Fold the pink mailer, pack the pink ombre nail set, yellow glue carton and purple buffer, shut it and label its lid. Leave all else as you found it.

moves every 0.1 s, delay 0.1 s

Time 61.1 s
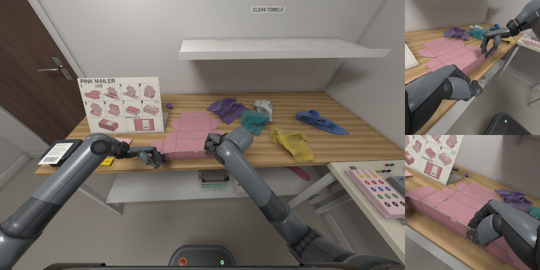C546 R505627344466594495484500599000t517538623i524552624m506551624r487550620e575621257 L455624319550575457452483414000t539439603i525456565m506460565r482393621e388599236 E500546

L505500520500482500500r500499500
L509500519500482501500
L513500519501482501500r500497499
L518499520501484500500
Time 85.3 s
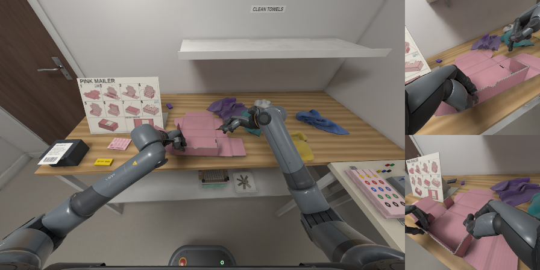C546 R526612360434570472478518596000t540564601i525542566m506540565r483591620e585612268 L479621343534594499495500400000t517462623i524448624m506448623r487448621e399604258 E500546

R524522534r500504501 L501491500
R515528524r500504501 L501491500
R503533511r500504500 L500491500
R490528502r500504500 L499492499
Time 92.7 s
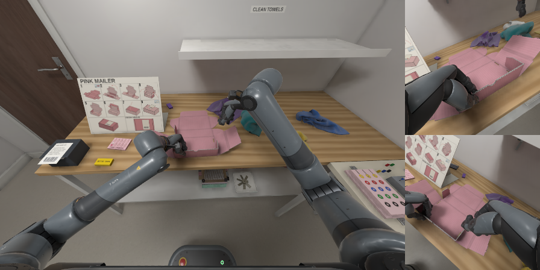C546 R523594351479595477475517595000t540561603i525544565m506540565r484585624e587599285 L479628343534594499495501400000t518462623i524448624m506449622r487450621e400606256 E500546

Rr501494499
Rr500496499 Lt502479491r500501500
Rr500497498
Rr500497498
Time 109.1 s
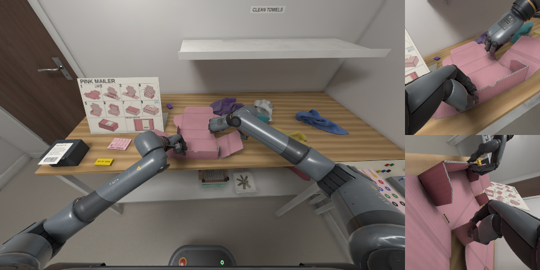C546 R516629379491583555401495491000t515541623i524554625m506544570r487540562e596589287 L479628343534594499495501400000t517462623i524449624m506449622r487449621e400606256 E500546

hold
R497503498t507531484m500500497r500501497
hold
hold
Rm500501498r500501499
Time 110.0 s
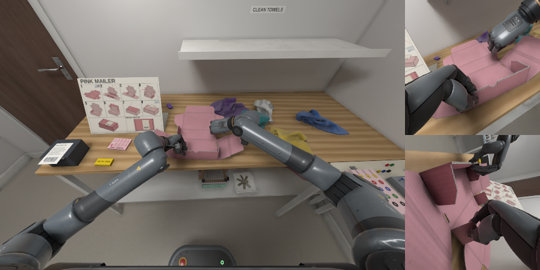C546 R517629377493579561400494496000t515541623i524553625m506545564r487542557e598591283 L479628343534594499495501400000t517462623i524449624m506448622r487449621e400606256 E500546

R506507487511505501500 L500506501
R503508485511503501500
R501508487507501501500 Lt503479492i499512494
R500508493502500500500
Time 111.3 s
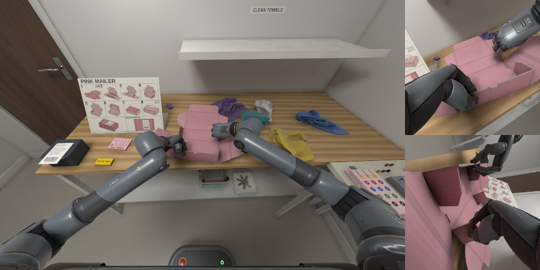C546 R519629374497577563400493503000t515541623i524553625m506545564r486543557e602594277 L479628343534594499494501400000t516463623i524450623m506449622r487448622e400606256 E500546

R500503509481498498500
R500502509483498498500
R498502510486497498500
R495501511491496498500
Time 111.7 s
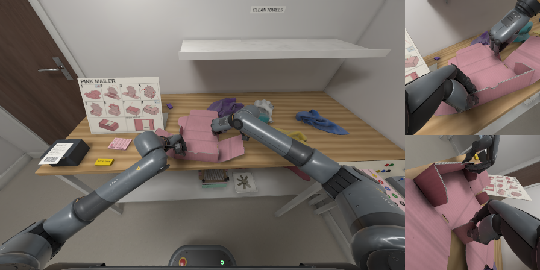C546 R519629377499591542400497503000t516541623i524553625m506545564r486543557e597587287 L479628343534594499494501400000t516463623i524450623m506449622r487448622e400606256 E500546

R494501512494495499500 L500506502
R493501512495494500500 L499506501
R493501509497495500500
hold
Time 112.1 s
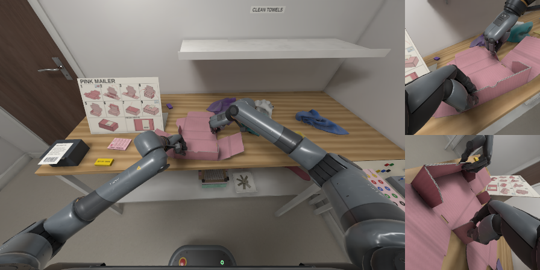C546 R517630381498595532400499497000t516541623i524553625m506545564r486543557e589584294 L479628343534594499495501400000t517463623i524449624m506448622r487449622e400606256 E500546

R499500501
hold
hold
hold
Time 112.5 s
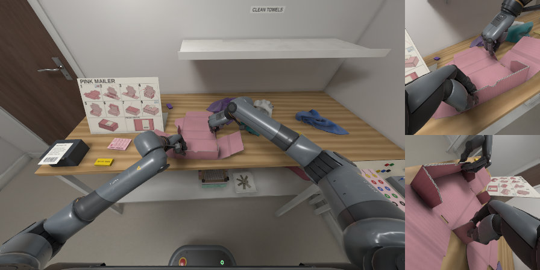C546 R516630382498595531400499495000t516541623i524553625m506545564r486543557e587584295 L479628343534594499495501400000t517462623i524449624m506449622r487449621e400606256 E500546

Rt508530485i497466479
R499501500 L499504500t502489497i500506498m500503499r500502499
R499503500 L499501500t500501500i500501500m500501500r500501500
R499504500499499500500 L499500500i500499500m500499500r500499500
R500504500 L499500499t500501500i500499500m500498500r500498500
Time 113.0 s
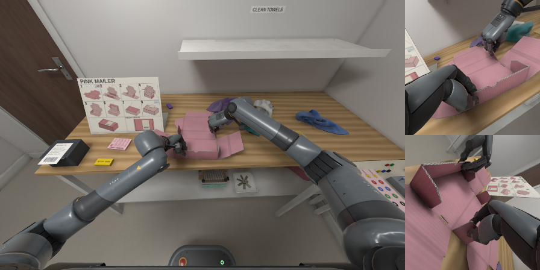C546 R516630382498595532400499495000t516541623i524553625m506545564r486543557e587584295 L479628343534594499495500400000t517464623i524448624m506448623r487449622e400606256 E500546

Lt500501500i500498500m500497500r500497500
L500500499t500502500i500497500m500497500r500497500
R501504500 L500500499t500509500i501489500m500490501r499492499
L500500499t500516499i502483500m500484501r498482499
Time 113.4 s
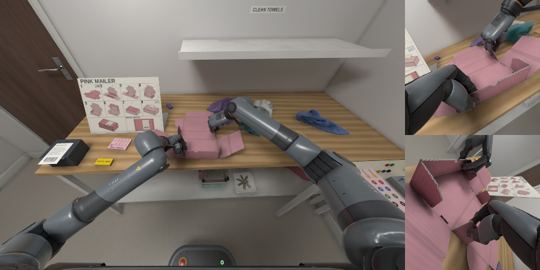C546 R516630382498595531400499495000t516541623i524553625m506545564r486543557e587584296 L479628342534594498495500400005t517467623i524445624m506445623r487445622e400606256 E500546

L500500499t500516499m500486501
L500500499t500508500i501491500m500491501r499489500
L508500498500500502500t500501501
R501503500 L521500496500501507500
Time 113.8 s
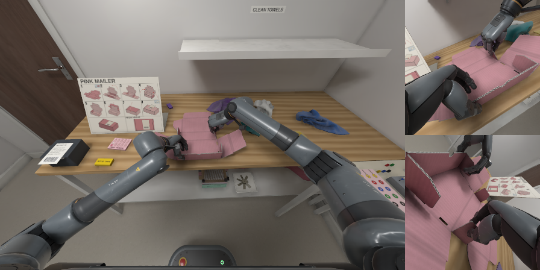C546 R516630382498595531400499494000t516541623i524553625m506545564r486543557e587584296 L479628342534594499495500400037t517482623i526429624m506429624r485428621e399606255 E500546

L530499495500501510500
L533499495501500511500t500498500
L533502496501500511500
L531505497500500510500t500497500
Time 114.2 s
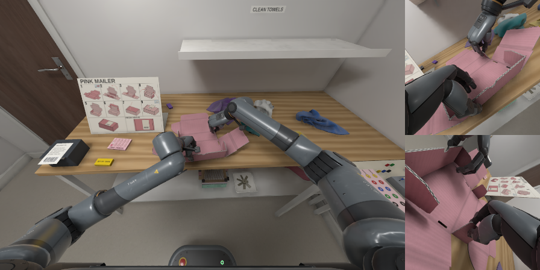C546 R516630382498595531400499494000t515542623i524552625m506545564r486543557e587584295 L491628339520598499495500400037t517482624i526428624m506428625r485428621e407608264 E500546

L523510500500500508500
L511517504
Rt511530485i498467479 L502516504
R499502500 L498509502
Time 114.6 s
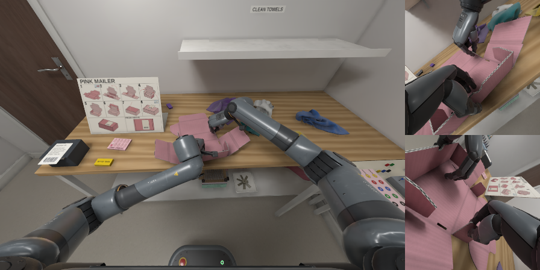C546 R516630382497595531400499494000t515542623i524552625m506545564r486543557e587584295 L498633340510599499495500400036t517481624i526428624m506428625r485428621e416609272 E500546

Lt500498499
L500501501
hold
L501498498500497500500e501499502
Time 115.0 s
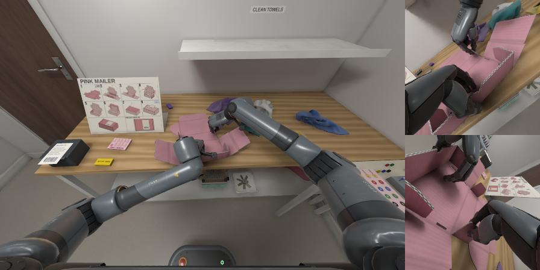C546 R516630382498595531400499494000t515542623i524552625m506545564r486543557e587584295 L498634340511599499495500400036t517481623i526428624m506428625r485428621e416609271 E500546

L502495492500491500500t500497500
L502492487500487500500
L503491484500485500500
L508492488500487500500
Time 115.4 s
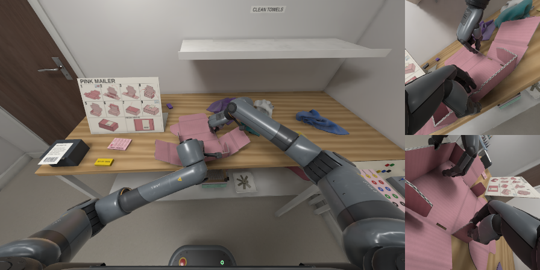C546 R516631382498595531400499494000t515542623i524552625m506545564r486543557e587584295 L499632336511599501509500400034t517478623i526428624m506428625r485428621e418611271 E500546

L516495496500493501500
L522497502500497501500
R501502500 L524500505
L519505507
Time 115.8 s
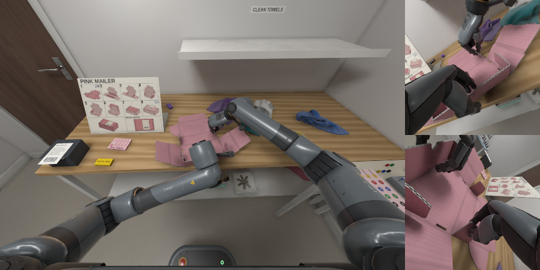C546 R516631381498595531400499494000t515542623i524552625m506545564r486543557e587584295 L506630335510599503519501402033t517478623i526428624m506428625r485428621e427613273 E500546

L510513507
R500502500 L503514505e499500501
L499508502
hold
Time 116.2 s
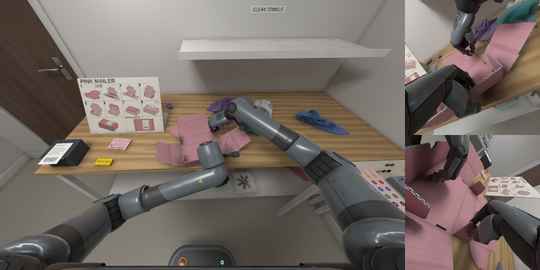C546 R516630381497595531400499494000t515542623i524552625m506545564r486543557e587584295 L510634337510600502519501402033t517478623i526428624m506428625r485428621e431612275 E500546

L500500500
hold
hold
L500500501499499499500t500498500i500502500m500503500r500502500
L500501502498499499500t500496500i500504500m500505500r500505500
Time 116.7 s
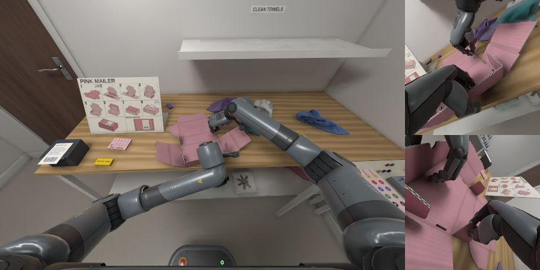C546 R516630381497595531400499494000t515542623i524552625m506545564r486543557e587584295 L510634337510599502519500402033t517478623i526428624m506429625r485428621e431612275 E500546

L500501502498499500500m500505500
L501501502499499500500t500496500i500504500m500505500r500505500
Rt512529485i498466478 L501502502498499500500t500497500i500504500m500505500r500505500
L501502502498499499500t500497500m500505500r500505500
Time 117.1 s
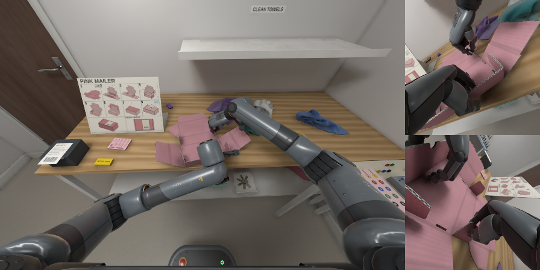C546 R516630381497595531400499494000t515542623i524552625m506545564r486543557e587584295 L510635338511599500521498402023t517474623i525433624m506435625r486434621e432612275 E500546

L501501502498499499500t500497500i500504500m500505500r500505500
L501501502498499500500t500496500i500504500m500505500r500505500
L501501502499499500500t500496500i500504500m500505500r500505500
L500501502499499500500t500496500i500504500m500505500r500505500
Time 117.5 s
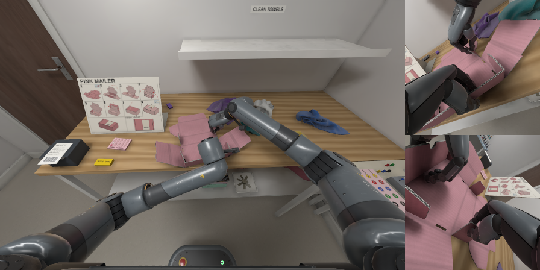C546 R516630381497595531400499494000t516542623i524552625m506545564r486543557e587584295 L511635339511599497522495403014t517470623i525438624m506441625r486440621e434612276 E500546

L500501502499499500500t500496500i500504500m500505500r500505500
L500501502499499500500t500501500i500504500m500505500r500505500
Li500504500m500504500r500505500
Li500504500
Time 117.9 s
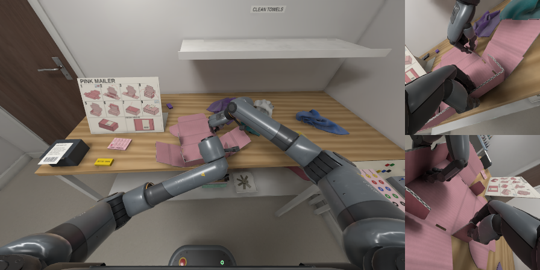C546 R516630382497595531400499494000t516542623i524552625m506545564r486543557e587584295 L511635339511599496523493403008t517469624i524442624m506447625r487446621e434612276 E500546

Li500504500
Li500505500
Lt501486496i500506497m500504498r500503500
Lt503472490i499512494m500508496
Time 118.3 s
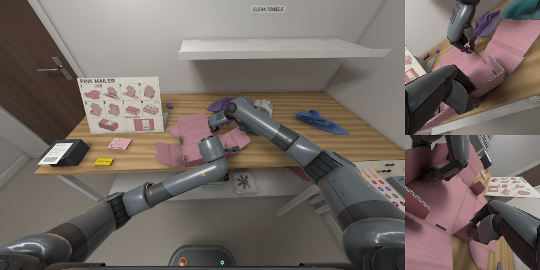C546 R516630381497595531400499494000t516542623i524552625m506545564r486543557e587584295 L511635339511599496523493403005t517470623i524448625m506449625r487449621e434612276 E500546

Rt512532483i498464475 L499500501t505463482i499516490m500510494r500503500
R501502501498501500500t513533482i498462473 L494500503499503499500t505467484i499515492m500510494r500506497
L488500505499507499500t505467484i499516492m500512494r501507497
R501501502497501499500 L484500506499508500500
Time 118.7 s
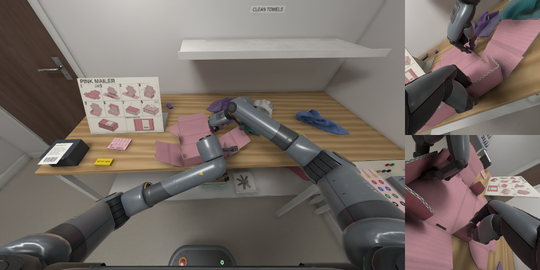C546 R516630382498595531400499495000t516542623i524552625m506545564r486543557e587584296 L510635340512599495520493402000t516464622i524450622m506450624r487451621e433612276 E500546

R502501502497501499500 L483500506499508500500
R502502502497501500500 L483501506499508500500
R503502502497501500500 L483501506499508500500
R503502501498501499500 L483500506498508500500
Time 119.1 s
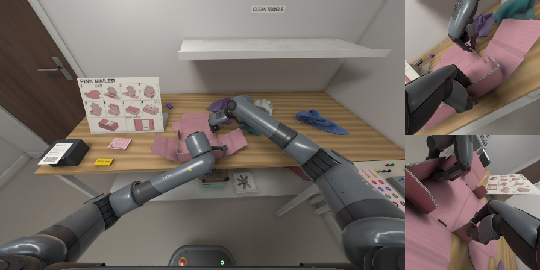C546 R517630383498596528400499497000t517541623i524553625m506545564r486543557e586583297 L503635342511599492508491401000t516464622i524451623m506451624r487451621e426611275 E500546

R503502501498501499500 L484501506498507500500
L489504503499505500500
R502503501 L495507501e493498499
Re501497501 L498508500i499515492m500512493r501507496
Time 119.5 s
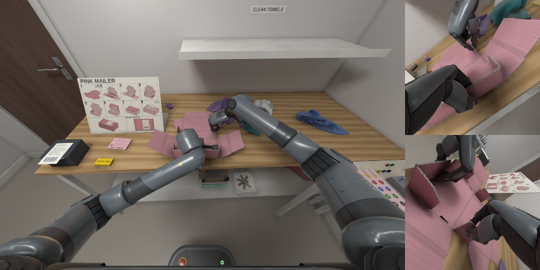C546 R517629383499597526400499498000t518541623i524553625m506545564r486543557e585582297 L498636343511599490498490401000t516464622i524451623m506450624r487451622e421610274 E500546

Rt509534481 L498508501
hold
L498505500
hold
hold
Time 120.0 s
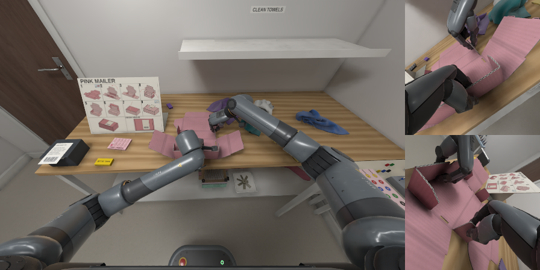C546 R517629383499597526400500498000t518541623i524553625m506545564r486543557e586582298 L498637343511599490498490400000t516464622i524451623m506451624r487451621e420609274 E500546

R504501496504501500500 L499507500
R506498490509502501500 L499508500
R505498485512502501500 L498508500
R503501484512501501500
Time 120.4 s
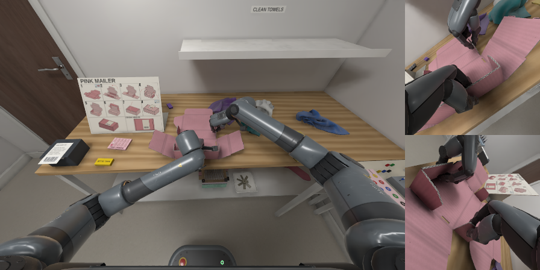C546 R518628381499594535400498500000t518541623i524553625m506545564r486543557e590583294 L499637343511599490498490400000t516464622i524451623m506451624r487451621e420609274 E500546

R502504482513500502500
R501506482513499502500
R500507482512500501500
R500509483510500501500
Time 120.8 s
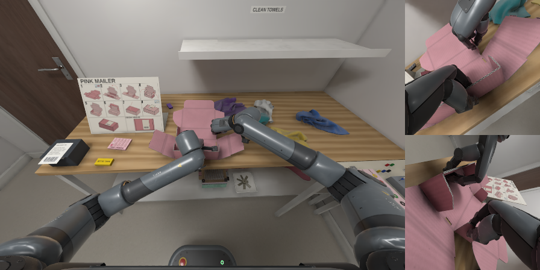C546 R519628375496584554400495501000t517541623i524553625m506545564r486543557e600588284 L498637343511599490497490401000t516465623i524452622m506451624r487451621e420609274 E500546

R499509488 Lt506466483i499513493m500510494
R499508493500499500500
hold
R500507497
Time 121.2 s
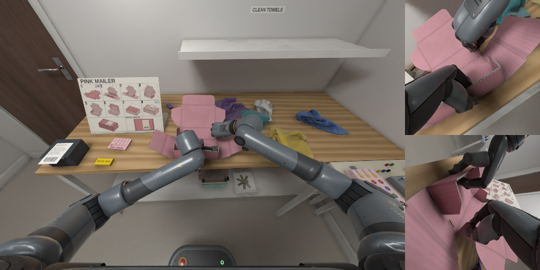C546 R519628373495579562400494501000t517541623i524553625m506545564r486543557e603591278 L498637343511599490497490401000t516465623i524452622m506451623r487451621e420609274 E500546

R499507496
R500510492500501500500
R501514487504502500500
R501517483508501500500
